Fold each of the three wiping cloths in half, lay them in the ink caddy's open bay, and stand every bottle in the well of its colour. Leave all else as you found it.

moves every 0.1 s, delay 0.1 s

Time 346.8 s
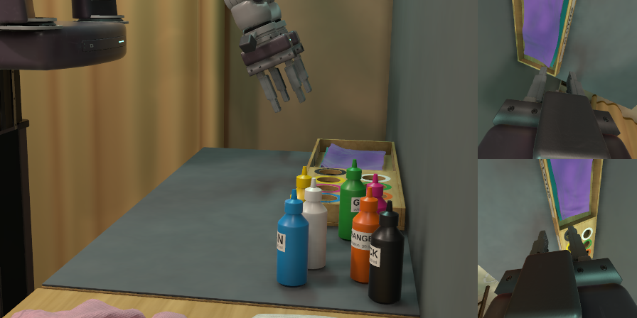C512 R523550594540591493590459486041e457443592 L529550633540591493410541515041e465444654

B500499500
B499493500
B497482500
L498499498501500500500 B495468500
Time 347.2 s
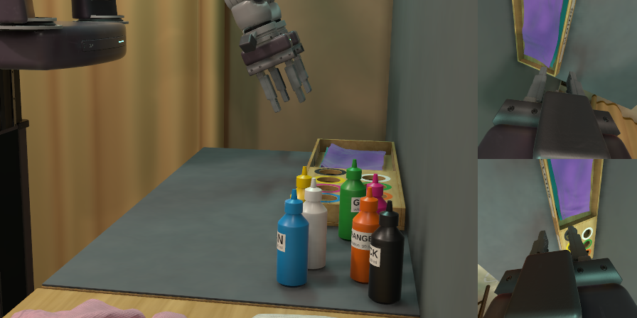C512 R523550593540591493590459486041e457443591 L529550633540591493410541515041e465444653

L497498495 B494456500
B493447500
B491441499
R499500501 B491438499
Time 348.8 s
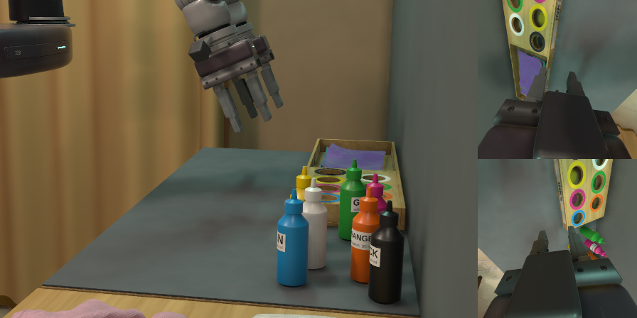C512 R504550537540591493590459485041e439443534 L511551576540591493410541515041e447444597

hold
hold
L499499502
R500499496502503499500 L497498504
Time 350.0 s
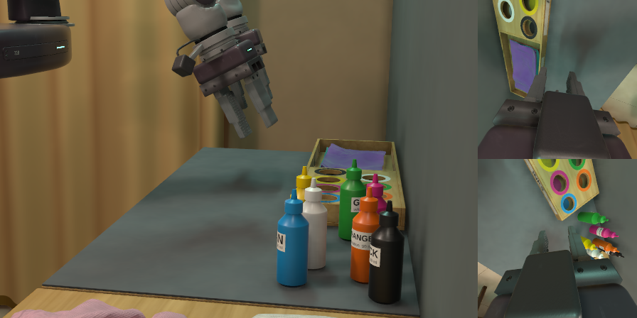C512 R507550524548588494576456453041e435445526 L506548586534594494407534516041e448437602

R503498480508514495500 L491495518501500503500
R503498479507514495500 L492495518501500503500
R504498479507514495500 L492496518500500503500
R503499480507514495500 L492496518500500504500
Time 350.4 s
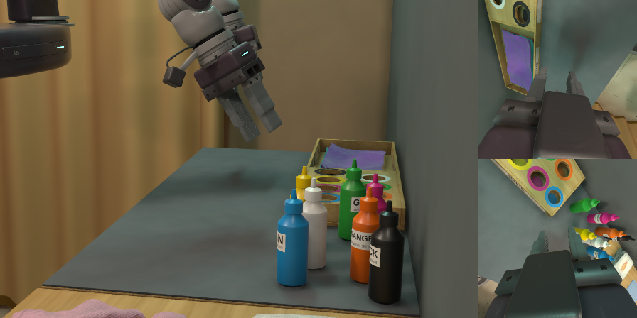C512 R508550514553585494560457433041e432449522 L502546594530595495406530516041e447434606

R502499479507514495500 L492495518501500504500
R503498479507514494500 L491495518501500503500
R503498479508515494503 L491496518501500503500
R503498479508515495500 L491496518501500503500
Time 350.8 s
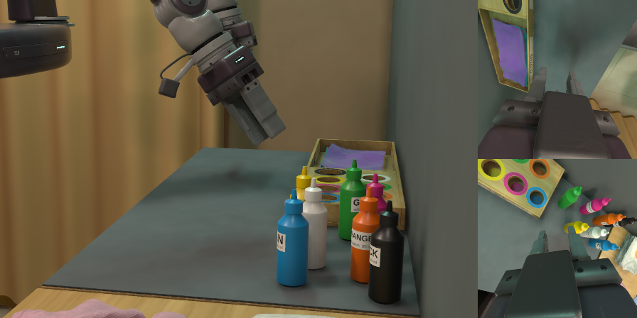C512 R510550505558581491541462417041e430452518 L499545602525597495405526516041e446431610

R503498479507514495500 L492495518501499503500
R503499479507514495500 L492496518501499503500
R503498479507514495500 L491496518501500503500
R503498479507514495500 L491496518501500503500
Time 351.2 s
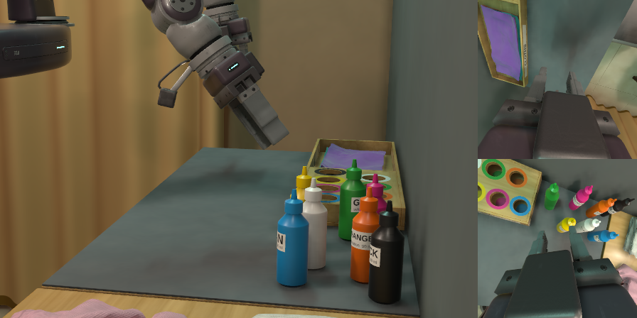C512 R512550498561578488522469408044e428456514 L496543608521598496404522516041e445429614

R503498478507514494500 L492495519501500503500
R502498478508514494500 L491495518501500504500
R502498478508515495500 L491496518500500504500
R503499479507515495500 L492496518500500503500
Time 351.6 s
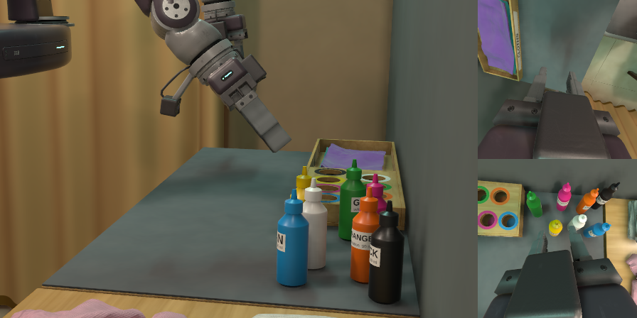C512 R513549487565575483497480402044e427459511 L492542617516599497403516516041e443428618

R503499479507514495500 L492495518501500503500
R502498479507514495500 L491495518501500503500
R502498479507514495500 L491496517501500503500
R501499483506511496500 L493497513501500502500
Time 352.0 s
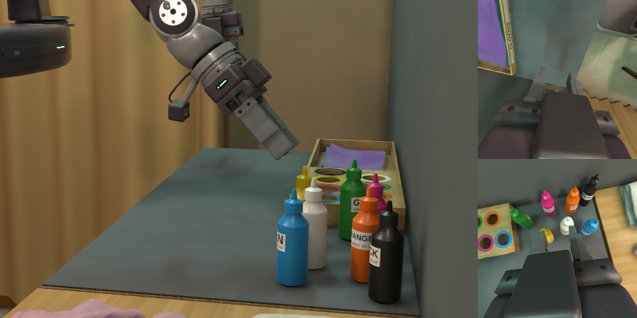C512 R515549478565572478475493403044e427463509 L489540625511599497402512516041e442426622

R500498488504507497500 L495497509501500502500
L498498505
R499499498500501499500 L499499502
hold
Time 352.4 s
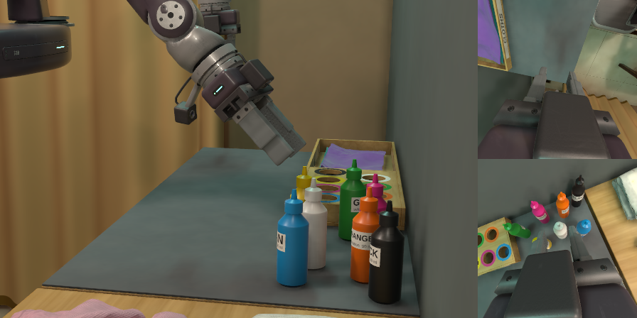C512 R516549473566571475464500407044e427465507 L487539629509600498402509516041e441426624

hold
R501502500
R503506499
R505510497
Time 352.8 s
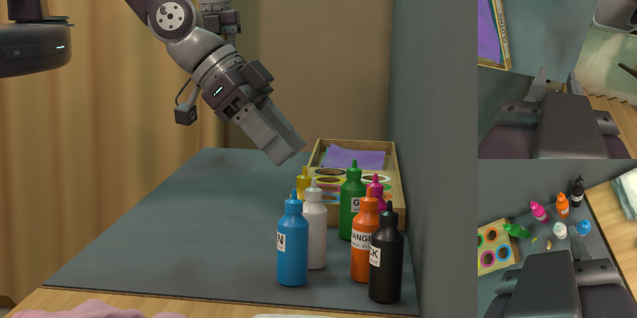C512 R516549473566571474464500407044e426467507 L487539629509600499402509516041e441426624

R507513496
R508514495
R507514495
R507514496
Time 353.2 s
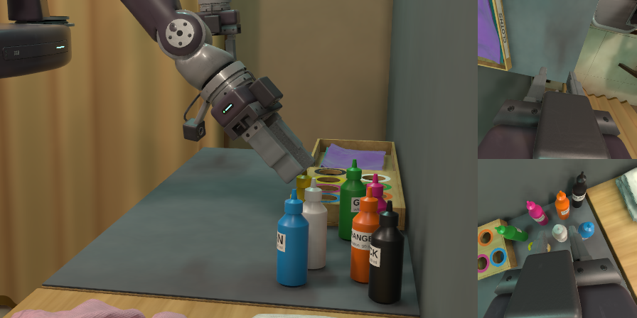C512 R519555471566571474464500407044e430472506 L487539629509600499402509516041e441426624

R507514496500501500500
R505510497
R503506498
hold
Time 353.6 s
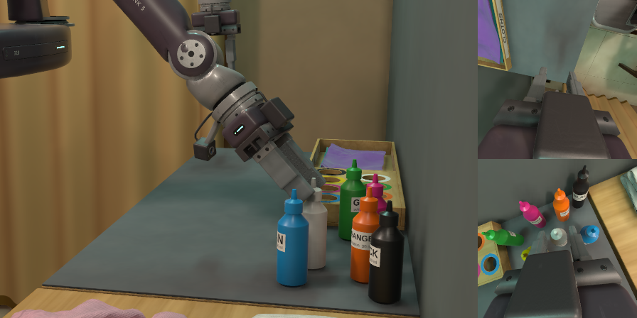C512 R523561469566571474463500407044e433479505 L487539629509600499402509516041e441426624

hold
hold
R499499500
R499499500500500500494
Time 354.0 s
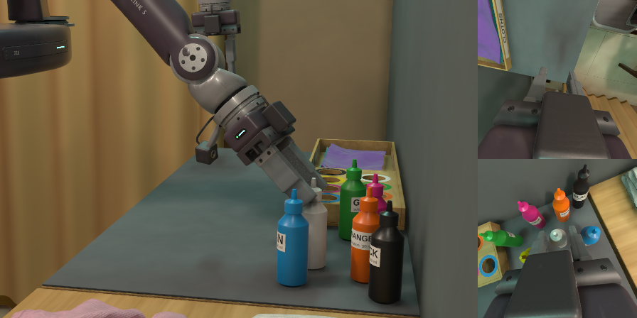C512 R523562469566571474463500407044e433479504 L487539629509600499402509516041e441426624

hold
R499499500500500500494
hold
R499499500500500500494
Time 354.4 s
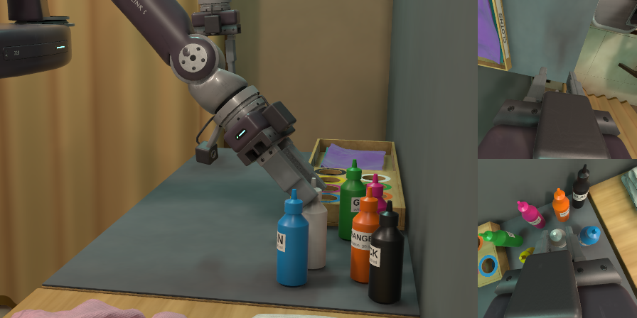C512 R523562469566571474463500407031e433479504 L487539629509600499402509516041e441426624

hold
R499499500500500500494
hold
R499499500500500500494
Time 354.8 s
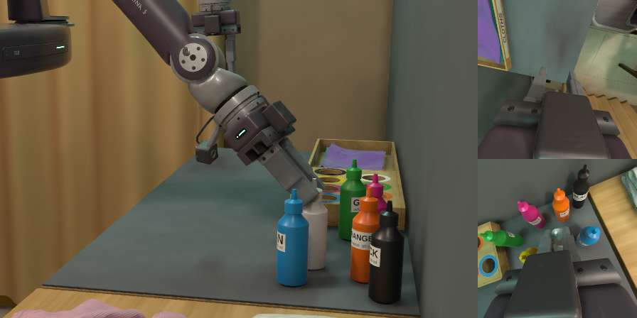C512 R523562469566571474463500407021e434479504 L487539629509600499402509516041e441426624

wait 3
R499491500
R499482501
R500471501
R499465501
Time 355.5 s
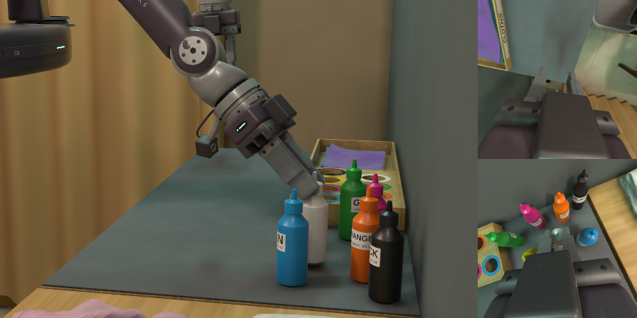C512 R523559469565571474463500407021e433476504 L487539629508600499402509516041e441426624

R499463501
R500465501
R500467502500499500500
R501469504
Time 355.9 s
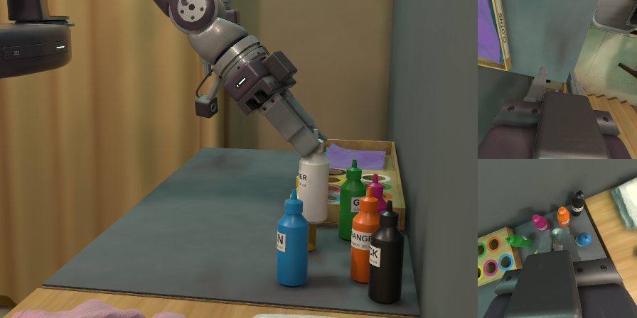C512 R523544469566571474463500407021e433462505 L487539629509600499402509516041e441426624

R504470511500498500500e503472504 Le500500500
R509470521500496500500e506472507 Le499501500
R514473533500493500500
R518479543500491500500
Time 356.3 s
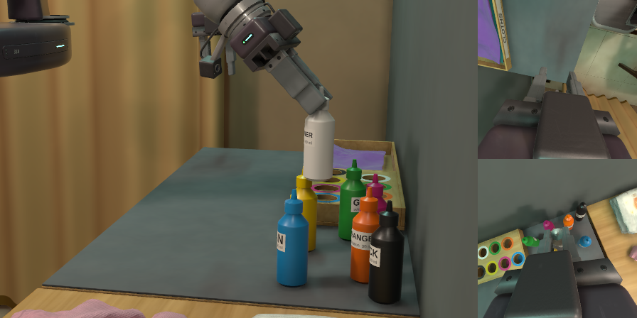C512 R525531474566571476466500406021e434449506 L487539629508600499402509516041e441426624

R519487545500491499500
R518495544500491499500
R518500543500491499500
R519501543500492500500
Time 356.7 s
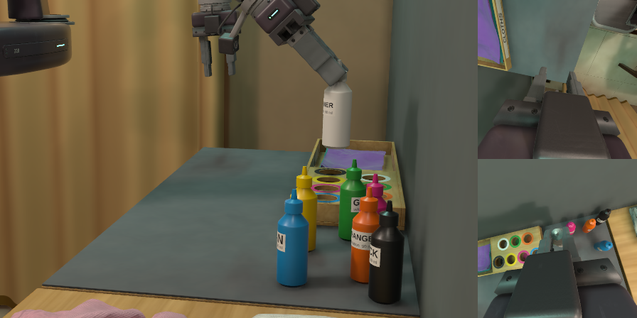C512 R533526492569571484478499402021e438445513 L487539629508600499402509516041e441426624

R519502544500492500500
R518502544500492499500
R517504544501492499500
R516505544501492500500
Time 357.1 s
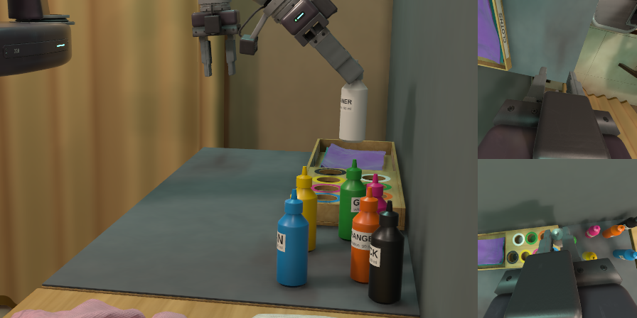C512 R542527510570571492490499400021e443448520 L487539629509600499402509516041e441426624

R516508544500492500500
R516511546500492499500
R515515547500492499500
R515518546500492499500
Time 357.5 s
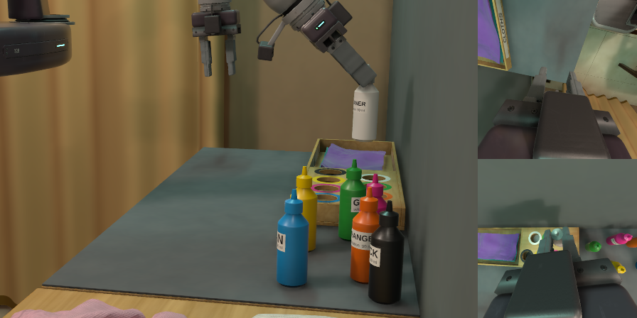C512 R549531529570571501502500400021e449455527 L487539629509600499402509516041e441426624

R513520542500493500500
R511520536501494500500
R508520528501495499500
R506520521500496499500
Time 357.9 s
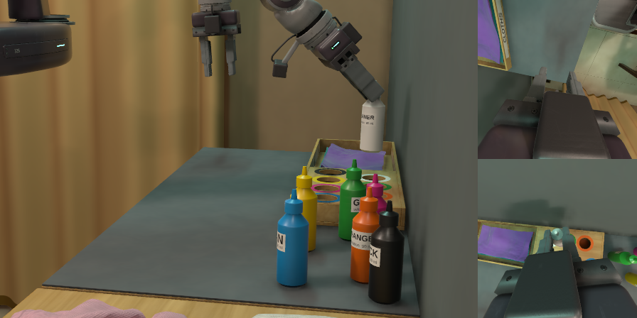C512 R556539547569572508512500401021e454467535 L487539629509600499402509516041e440426624

R504520515500497499500
R502520511
R501516506
R500511502
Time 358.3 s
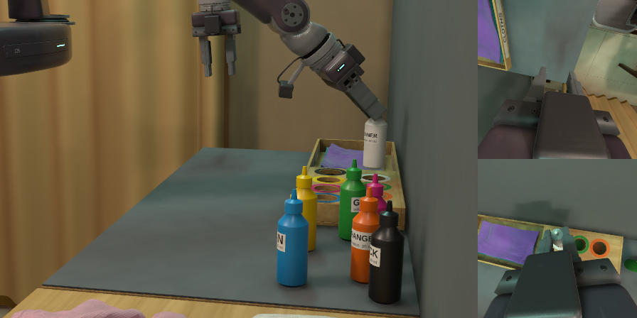C512 R558548555570571511516500401021e456478538 L487539629509600499402509516041e440426624

hold
hold
hold
R498499499
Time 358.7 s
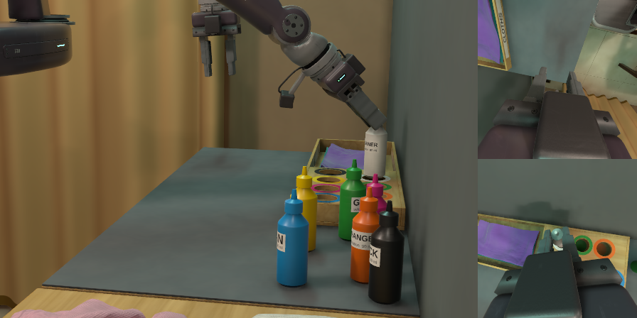C512 R559552556570571511516500401021e456481539 L487539629509600498402509516041e440426624

hold
R499500499
R499501498
R498502498
R498504499
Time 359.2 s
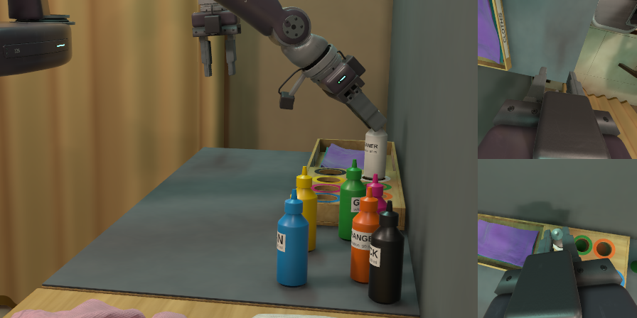C512 R559552556570571511516500401021e456481539 L487539629508600498402509516041e440426624

R498506499
R498507499
R499508499
R499509500
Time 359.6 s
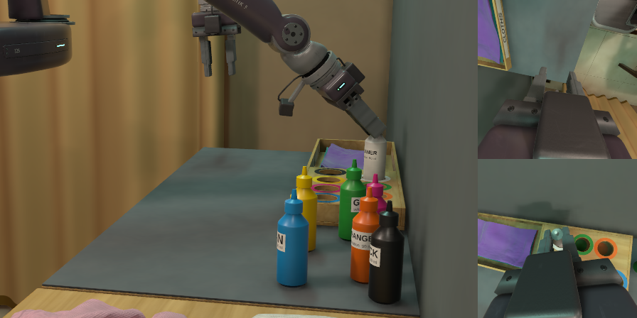C512 R559556556570571511516500401021e456484539 L487539629509600498402509516041e440426624

R498508500
R498507499
R499505499
R498503499
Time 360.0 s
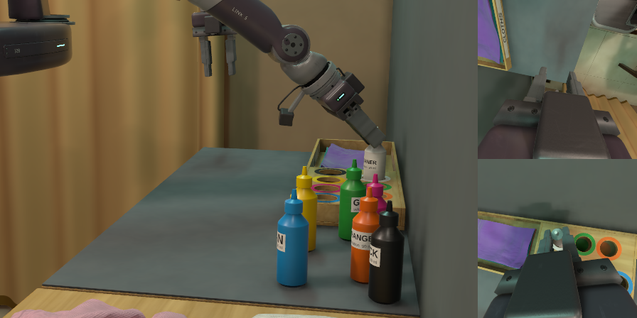C512 R559560556570571511516500401021e457488539 L487539629509600498402509516041e440426624

R498502499
hold
hold
R498502499500499501521
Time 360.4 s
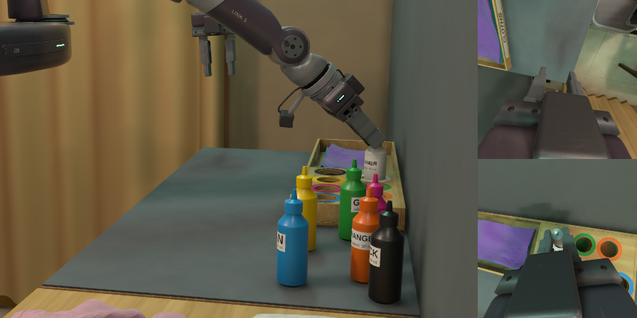C512 R559560556570570511516500401021e457489539 L487539629509600498402509516041e441426624

hold
hold
R498498500
hold
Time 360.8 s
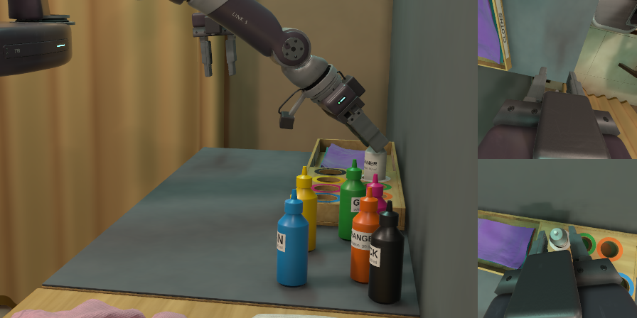C512 R559561555569571512517500401042e457489539 L487539629508600498402509516041e441426624

hold
hold
hold
R497492499
R494484499
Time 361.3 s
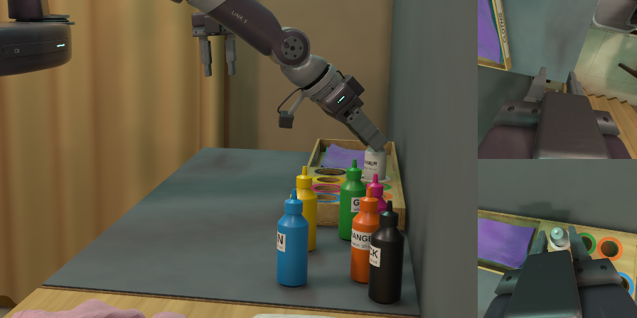C512 R559561556569571512517500401042e457489539 L487539629509600498402509516041e441426624

R492477499
R489475498
R488477496500501500500
R489482492
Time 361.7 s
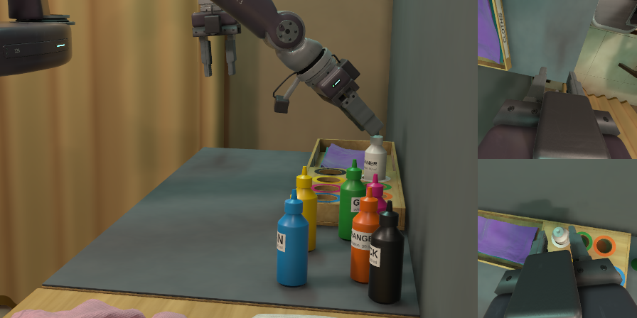C512 R556552555570571512517500401042e455478538 L487539629508600498402509516041e440426624

R488487481500503500500
R486489468500505500500
R485491458500507500500
R484492452500508500500
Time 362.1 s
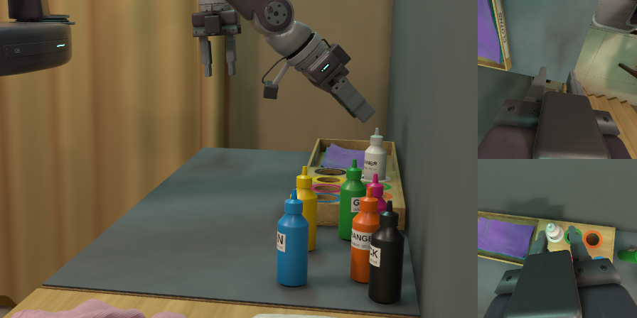C512 R551547548570571509513500401042e453467535 L487539629508600498402509516041e441426624

R484495451500508500500
R485497452500508501500e489496480 Le500501500
R486500450500509501500e487502480 Le501501500
R485501447500510500500e487505479 Le502501500
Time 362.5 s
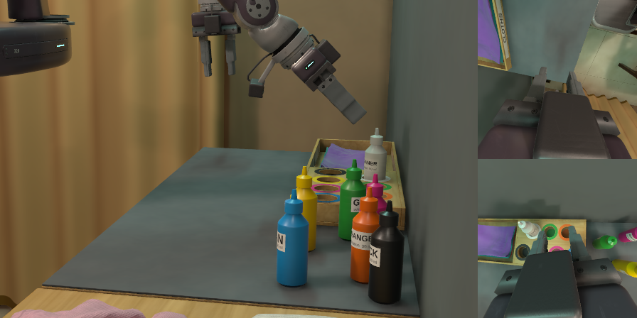C512 R545545528571571501502500400042e448462527 L487539629509600498402509516041e440426624

R486502448500509500500e488506480 Le503500500
R487505451499509500500e491508481 Le503500500
R489506461499507500500
R493507474500505500500
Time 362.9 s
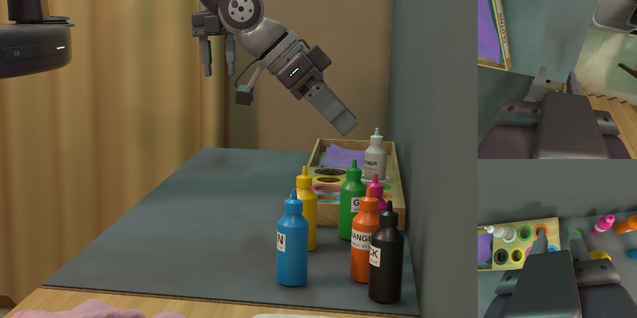C512 R539546507570571492489500401042e443463518 L487539629508600498402509516041e441426624

R497509486
R500511495
R502514498
R503517499
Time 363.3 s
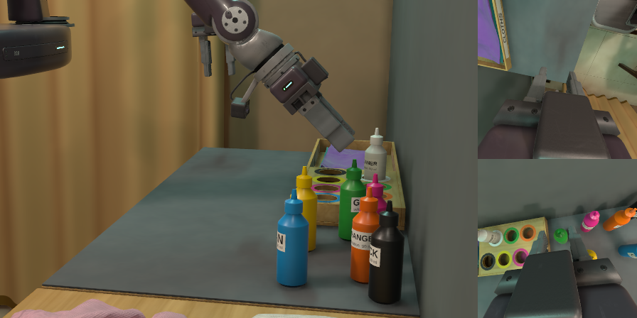C512 R538550500570571489484500401042e443467515 L487539629509600499402509516041e441426624

R504519499
R505520499
R504516499
R502511499
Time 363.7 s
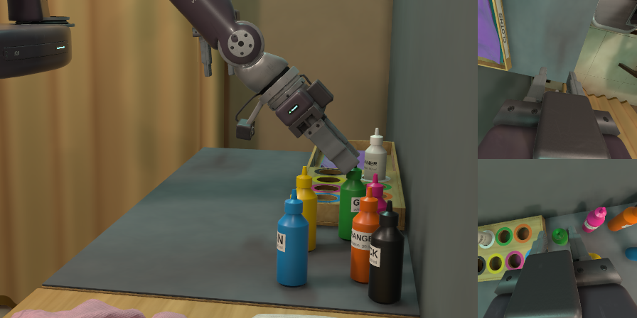C512 R540559500570571489484500401042e446475515 L487539629509600499402509516041e441426624

R501505499
R499501500
hold
hold
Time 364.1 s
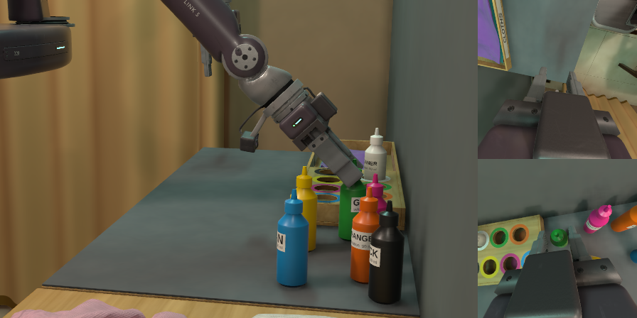C512 R541562499570571489484500401042e447478515 L487539629509600499402509516041e441426624

hold
hold
R499499500500500500494
hold
R499499500500500500494
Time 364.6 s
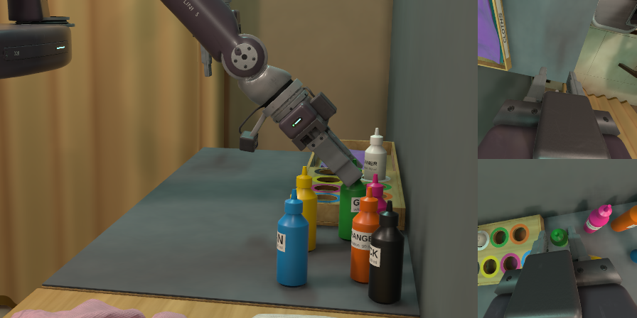C512 R541562499570571489484500401036e446478515 L487539629509600499402509516041e441426624

hold
R499499500500500500494
hold
R498499500500500500494
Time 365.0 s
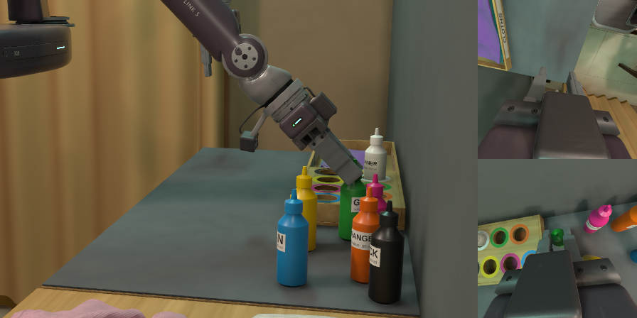C512 R541562499570571489484500401025e447478515 L487539629509600499402509516041e441426624

hold
R499499500500500500494
hold
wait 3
R499499501e505495499 Le501502500
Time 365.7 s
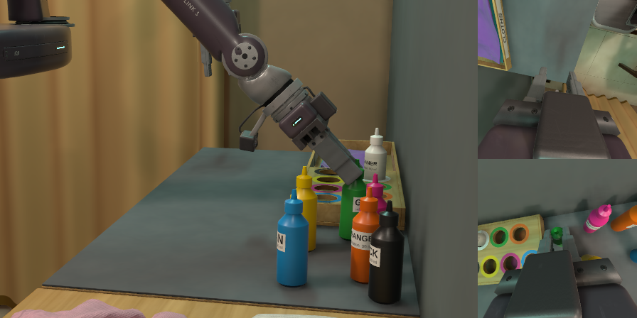C512 R541562499569571489484500401021e447478515 L487539629509600499402509516041e441426624

Re507492499
Re506493499
R499494500e505491499 Le500501500
R499487500e504485499
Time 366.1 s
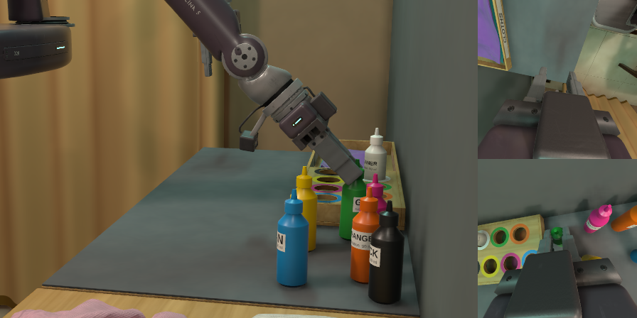C512 R541562499569571489485500401021e448477514 L487539629509600499402509516041e441426624

R499479500e501482500 Le502499500
R500473501
R501474502
R502478502500499500500
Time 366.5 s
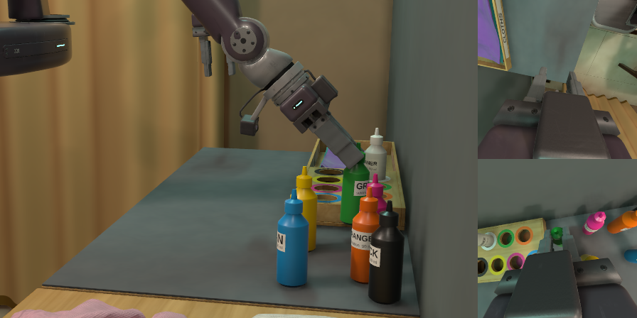C512 R541555500569571489484500401021e448469515 L487539629508600499402509516041e441426624

R506484509500498500500
R511488519501496499500
R516490529501495499500
R518491537500493500500
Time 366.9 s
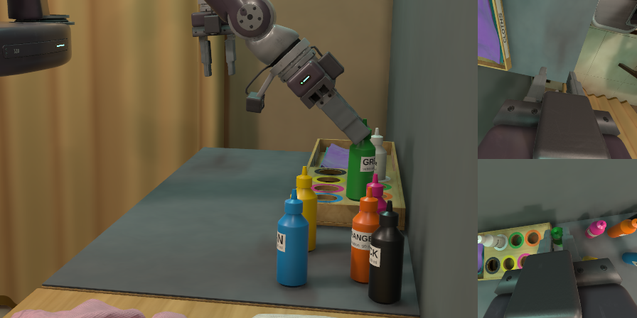C512 R544548504570571491487500401021e448466516 L487539629509600499402509516041e441426624

R515493535500493500500
R508496525500496499500
R504498517500497499500
R502499514
